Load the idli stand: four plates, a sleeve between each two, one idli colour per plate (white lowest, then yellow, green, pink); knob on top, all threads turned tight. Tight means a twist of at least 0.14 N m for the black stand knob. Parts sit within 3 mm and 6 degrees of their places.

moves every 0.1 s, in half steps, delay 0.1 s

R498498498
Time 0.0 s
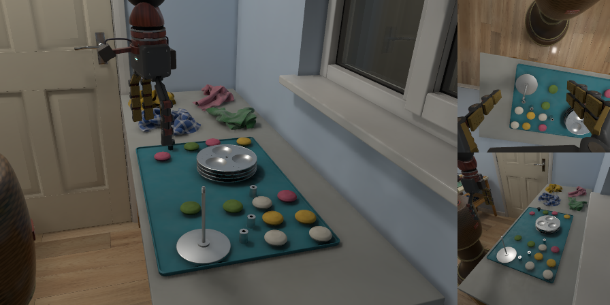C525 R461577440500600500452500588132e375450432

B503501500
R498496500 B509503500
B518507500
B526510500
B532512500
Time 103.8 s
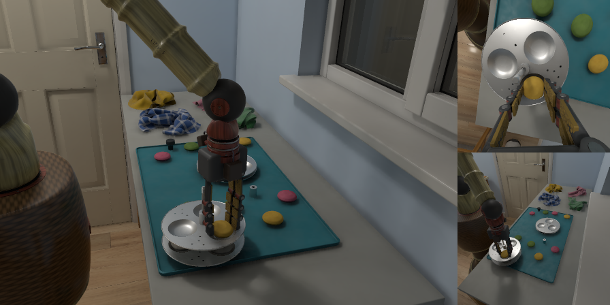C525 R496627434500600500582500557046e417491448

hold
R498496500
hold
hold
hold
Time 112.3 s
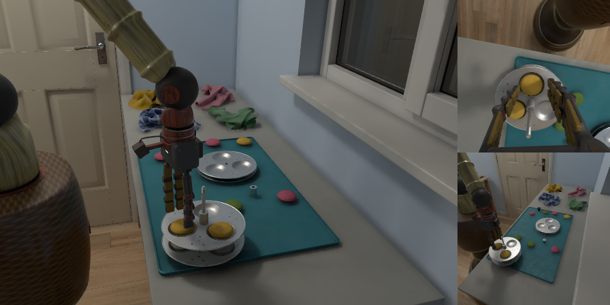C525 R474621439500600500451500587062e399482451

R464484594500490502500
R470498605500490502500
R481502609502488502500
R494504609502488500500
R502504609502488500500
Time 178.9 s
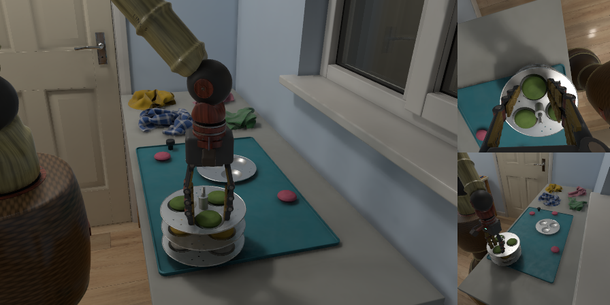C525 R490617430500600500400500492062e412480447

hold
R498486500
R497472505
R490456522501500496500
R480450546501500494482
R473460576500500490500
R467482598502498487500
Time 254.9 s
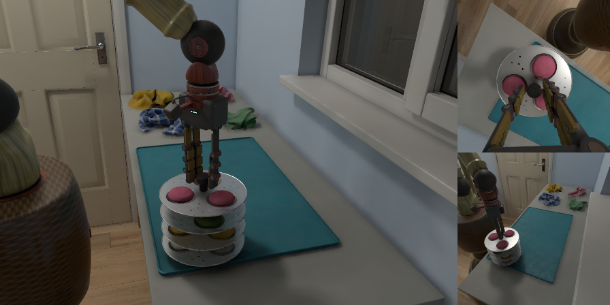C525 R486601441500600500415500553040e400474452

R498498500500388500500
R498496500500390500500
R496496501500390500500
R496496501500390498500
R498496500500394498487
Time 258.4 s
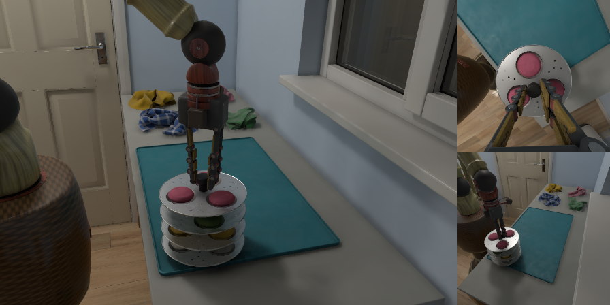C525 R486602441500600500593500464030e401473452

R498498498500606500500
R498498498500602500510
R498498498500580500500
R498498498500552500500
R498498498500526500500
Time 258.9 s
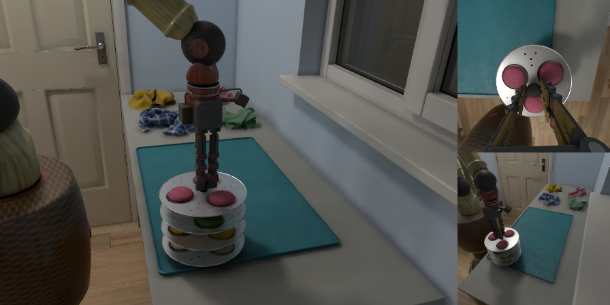C525 R486602441500600501530501405030e401473452

hold
hold
hold
hold
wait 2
R496496501500494500500
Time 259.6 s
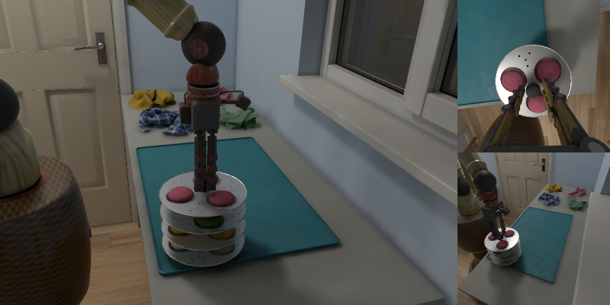C525 R486602441500600501519501402040e401473452

R496496501500478500500
R498496500500460500500
R498496500500430500500
R498498500500404498500
R496498501500392498500
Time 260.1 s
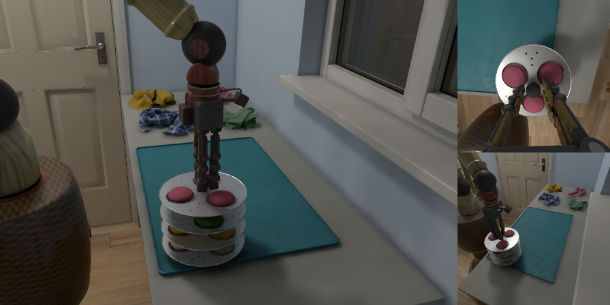C525 R486602441499600500548501412040e401473452

R496496501500390500500
R498496502500390500500
R498498500500390500500
R498498500500388500500
R498496500500388500500
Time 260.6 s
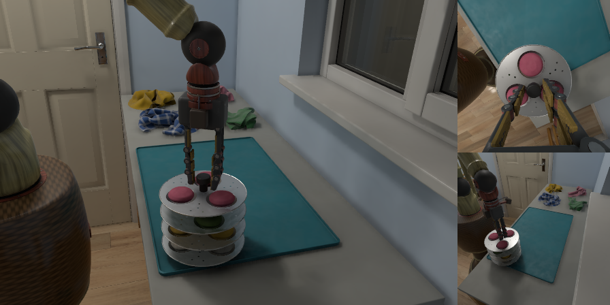C525 R486602441500600500600500493040e401473452

R498496500500390500500
R496496501500390500500
R496496501500390498500
R498496500500388498500
R498496500500388500500
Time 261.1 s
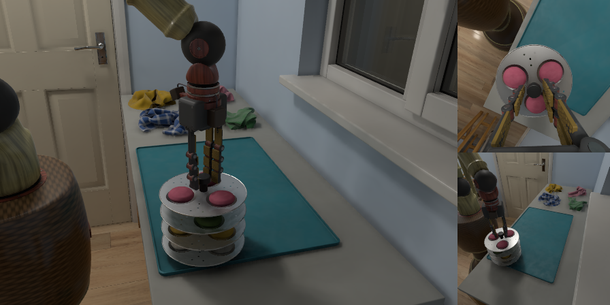C525 R486602441500600500558500581040e401473452

R498498500500390500500
R498498500500390500500
R498496500500390500500
R498496500500388500500
R498496500500388498500
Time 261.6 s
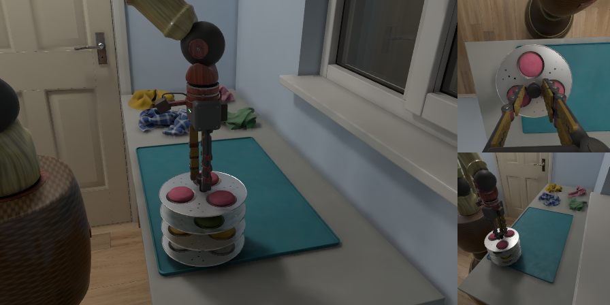C525 R486602441500600500462500592040e401473452

R498496500500390498500
R496496501500390500500
R496498501498390500500
R498498500500390498500
R498496500500388500500
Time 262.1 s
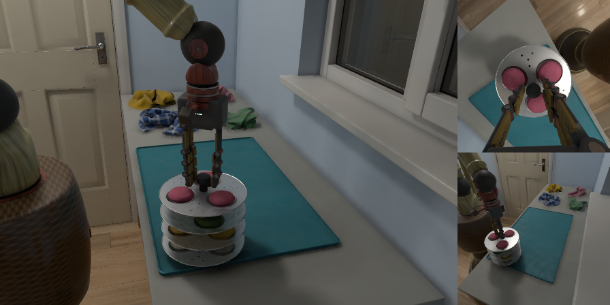C525 R486602441500600500401500516040e401473452

R498496500500388500500
R498496500500390500500
R496496501500394500487
R496496501500416498500
R498498500500444498500
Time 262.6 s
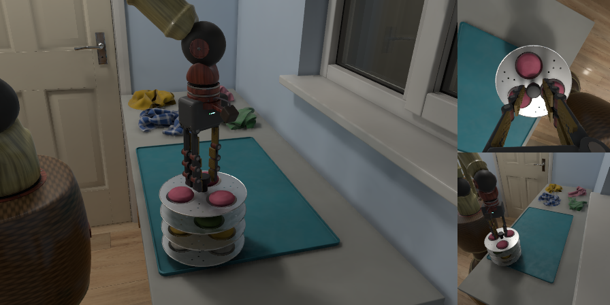C525 R486602441499600500434500425040e401473452

R498496500500476500500
R498496500500506500500
R498496500500548500500
R496496499500586500500
R496496499500602500500
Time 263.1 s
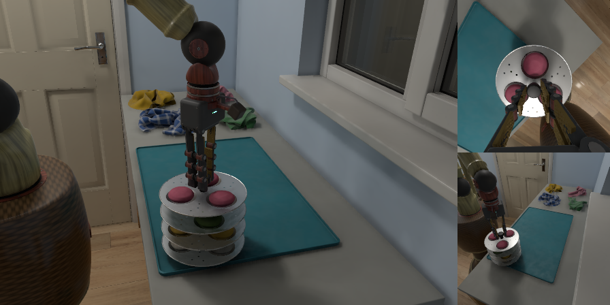C525 R486602441500600500442500418030e401473452

R496496499500606500495
R496496501500606500500
R496496501500606500500
R496496501500606500500
R496496501500606500500
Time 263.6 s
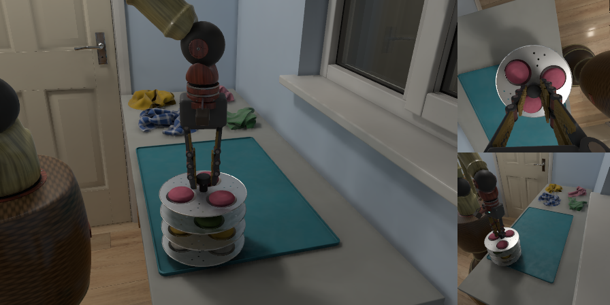C525 R486602441500600500400500500030e401473452

R498496500500606500500
R498496500500606500500
R498496500500606500500
R498496500500606500500
R498496500500606500500
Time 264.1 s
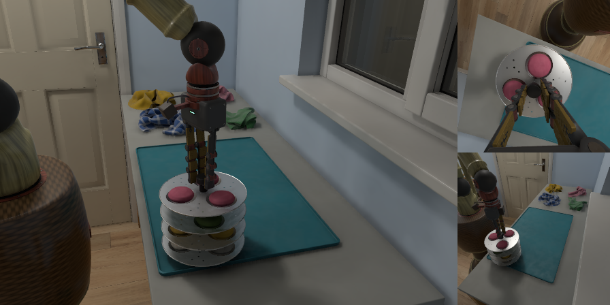C525 R486602441500600500444500583030e401473452

R498496500500606500500
R498496500500606498500
R498496498500606498500e500506502
R498496498500606500500
R498496498500606500500
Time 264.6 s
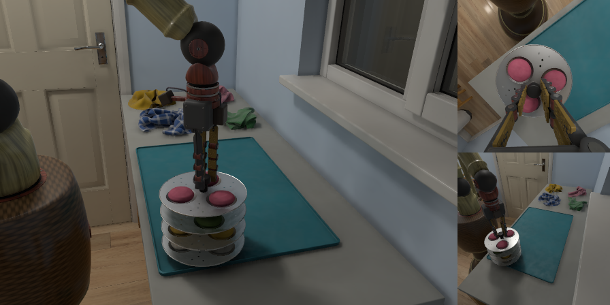C525 R486602441500600500537500593030e401473452

R498498498500606500500
R498498498500606500500
R498498498500606500500
R498498498500606500500
R498498498500606500500
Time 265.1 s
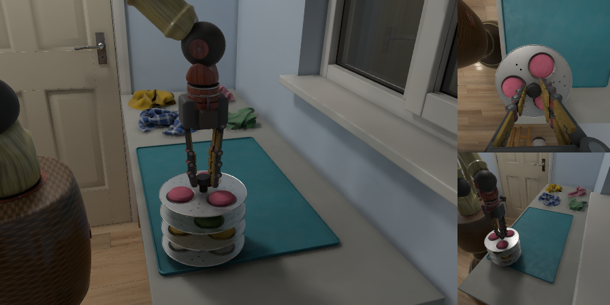C525 R486602441500600500598500522030e401473452

R498498498500606500500
R498498498500606500500
R498498498500606500500
R498498498500606500500
R498498498500602500510
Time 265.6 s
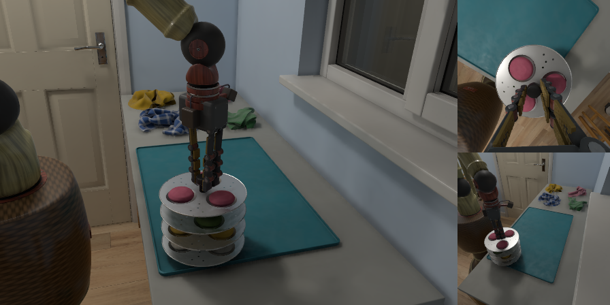C525 R486602441500600500573500432030e401473452

R498498498500580500500
R498498498500554500500
R498498498500528500500
hold
hold
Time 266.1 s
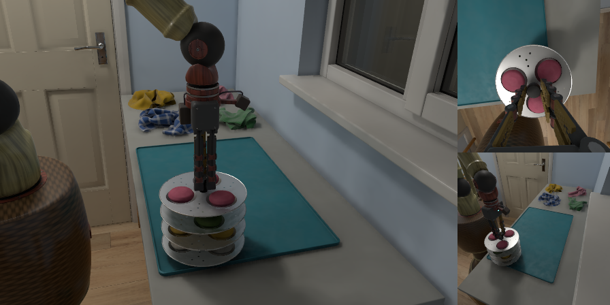C525 R486602441500600500519500402033e401473452

hold
R496496503
hold
hold
hold
R498496500500498500500
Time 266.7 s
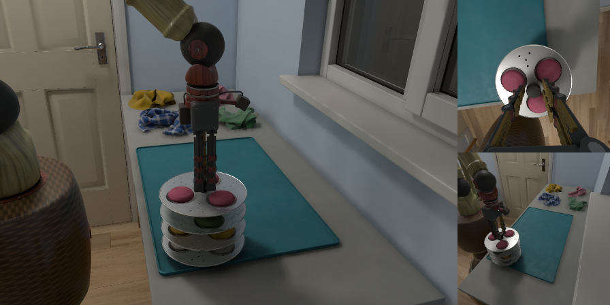C525 R486602441500600500518500402040e401473452

R498496500500494500500
R498496500500478500500
R498498500500460500500
R496498501500430500500
R496496501500404500500
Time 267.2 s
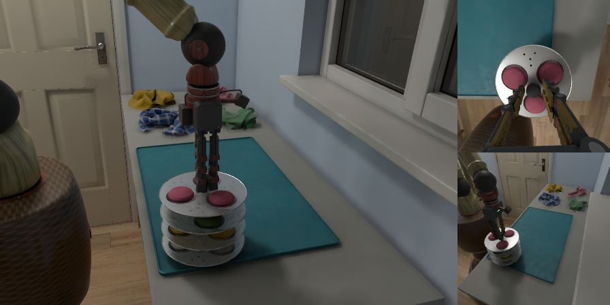C525 R486602441500600500539501408040e402473452

R498496500500392500500
R498496500500390500500
R498498500500388500500
R496496501500388498500
R496496501500390498500
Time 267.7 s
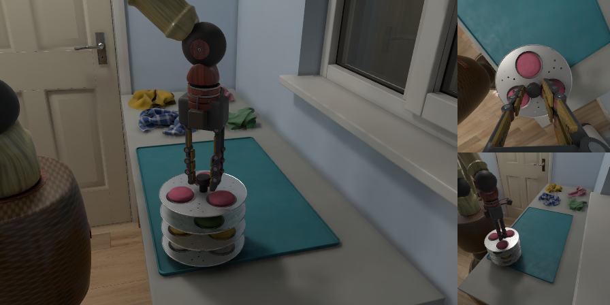C525 R486602441499600500599501483040e402473452

R496496501500390500500
R498498500500390500500
R500498500500390500500
R498496500500388500500
R498496500500388500500
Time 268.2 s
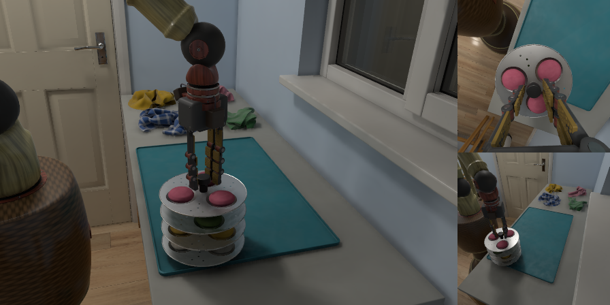C525 R486602441500600500567500575040e402473452

R496496501500390500500
R496496501500390498500
R498496500500388498500
R498498500500388500500
R498498500498390500500
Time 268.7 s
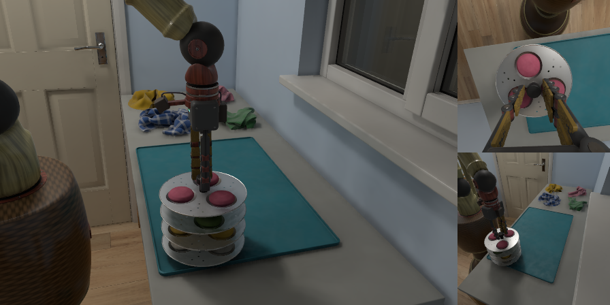C525 R486602441500600500471500596040e401473452

R498498500498390500500
R496496501500390500500
R496496501500390500500
R498496500500390500500
R498496500500388500500
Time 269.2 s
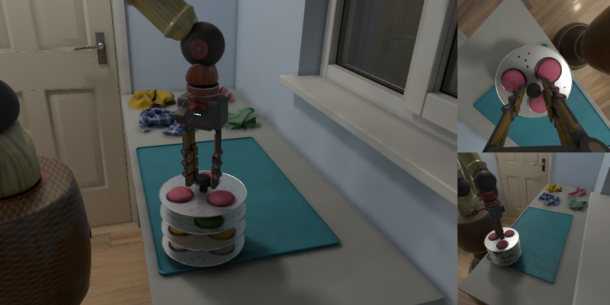C525 R486602441500600500403500526040e401473452

R498498500500388500500
R496498501500390498500
R496496501500390500500
R496496501500394500487
R498498500500416500500
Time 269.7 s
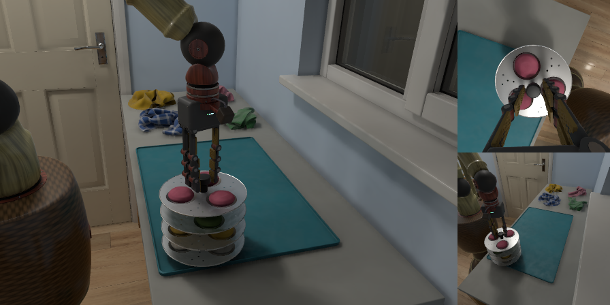C525 R486602441500600500427500432040e402473452

R498498500500444500500
R498496500
R498496500500504500500
R498496500500548500500
R496496499500586498500
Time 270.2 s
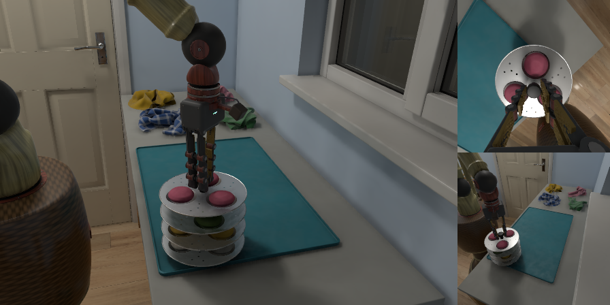C525 R486602441499600500449500414030e402473452

R496496499500604498500
R498496498500606500495
R498496498500606500500
R496496499500606500500
R496496501500606500500
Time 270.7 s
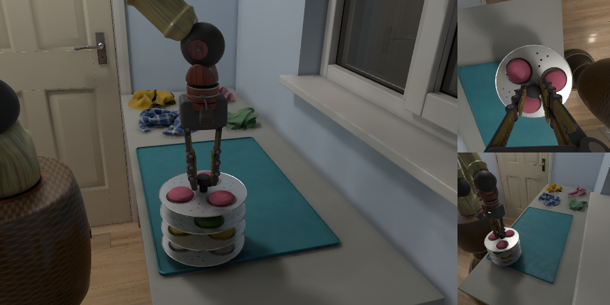C525 R486602441500600500400500491030e402472452

R496496501500606500500
R496496499500606500500
R496496499500606500500
R498496500500606500500
R498496500500606500500
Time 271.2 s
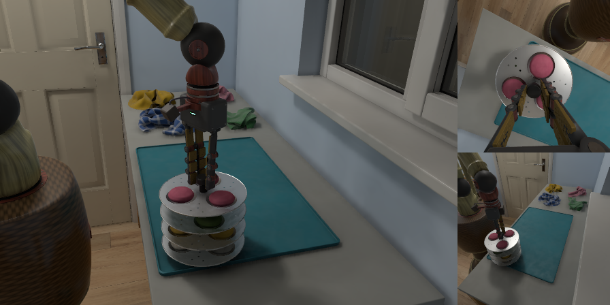C525 R486603441500600500436500577030e402472452

R496496501500606500500
R498496500500606500500
R498496500500606500500
R498496500500606498500
R498496500500606498500
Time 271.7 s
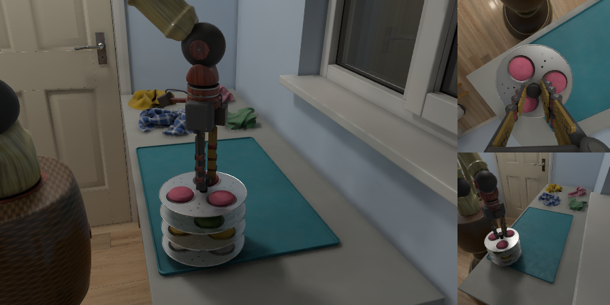C525 R486603441500600500528500596030e402473452

R498496500500606500500
R498496500500606500500
R498496498500606500500
R498496498500606500500
R498496500500606500500
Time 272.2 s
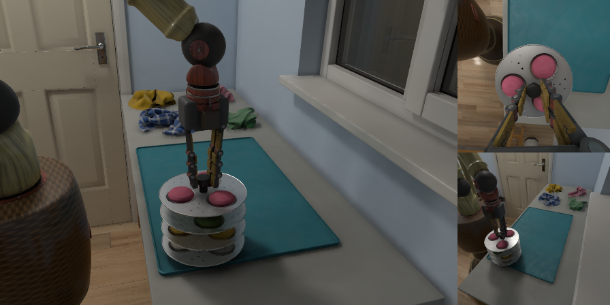C525 R486603441499600500595501531030e402473452

R498496500500606500500
R498496500500606500500
R498496498500606500500
R498496498500606500500
R498496500500606500500
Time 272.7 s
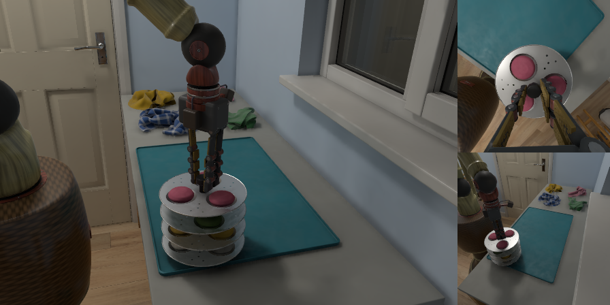C525 R486603441500600500579501439030e402472452

R498496498500602500510
R498496498500580500500
R498496498500554500500
R498496498500526500500
R496496501500508500500
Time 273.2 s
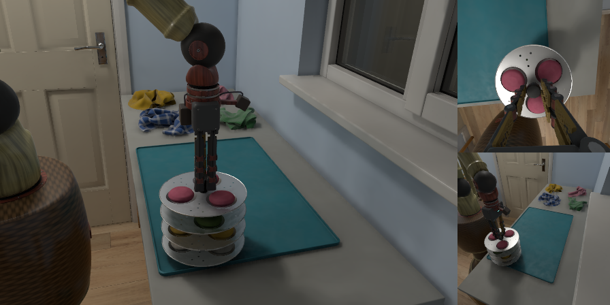C525 R486603441500600501520501402036e402472452

Re500512502
hold
hold
R498498500
hold
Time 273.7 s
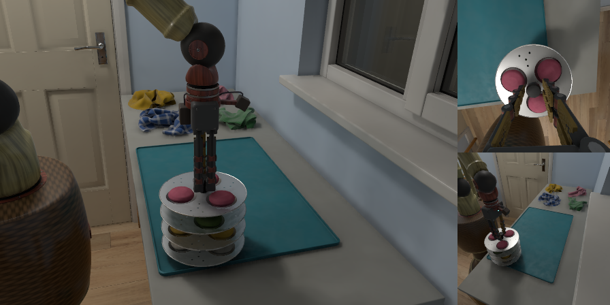C525 R486602441500600501519501402040e402473452

hold
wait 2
R498496500500494500500
R498496500500480500500
R498496500500462500500
R496498501500432500500
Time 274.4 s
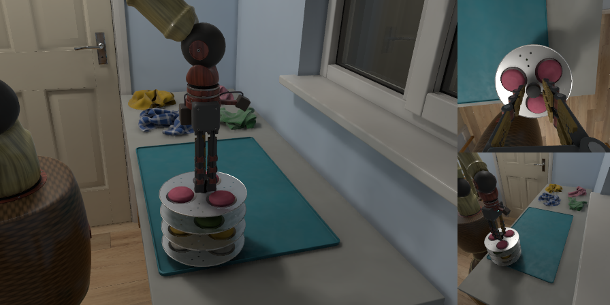C525 R486603441500600501525501403040e402473452

R496498501500408500500
R498496500500396500500
R498496500500394498500
R498496500500392498500
R496496501500392500500
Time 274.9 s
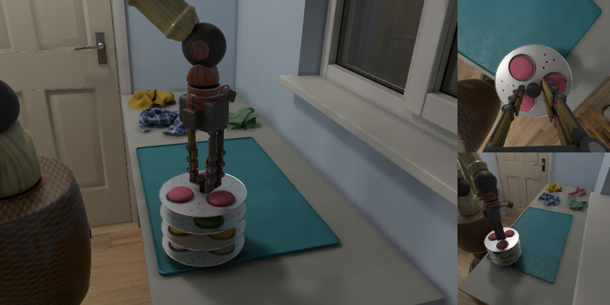C525 R486603441500600500587500451040e402473452

R498496500500394500500
R498498500500394500500
R498498500500394500500
R496496501500394500500
R496496501500394500500
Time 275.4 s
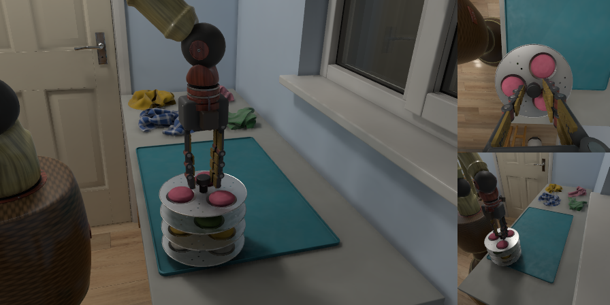C525 R486603441500600500589500545040e402473452

R498496500500394500500
R498498500500394500500
R498498500500392498500
R496496501500392498500
R496496501500394500500
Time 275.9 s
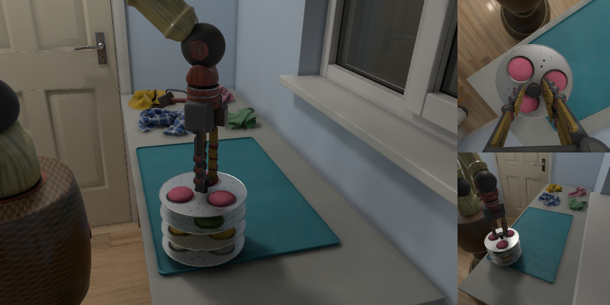C525 R486603441500600500512500599040e402473452

R498496500500394500500
R498498500500394500500
R498496500498394500500
R496496501498394500500
R498496500500394500500
